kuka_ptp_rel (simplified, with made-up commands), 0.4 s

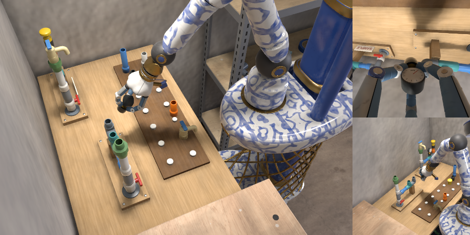R joints 14 17 -3 128 19 2 -95, 525 -146 191, 52 -17 -84, 47 87 12, 19, tips 0 -16 145, 16 10 146, -15 8 145. Torso joints 554. Base. Camera 681 648 1091, -25 -58 -78, -91 40 0

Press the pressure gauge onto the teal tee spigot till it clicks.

PTP_REL {A1 -15.13, A2 12.17, A3 -13.16, A4 -31.36, A5 -5.31, A6 42.29, A7 14.54}
GRIP(4.4)
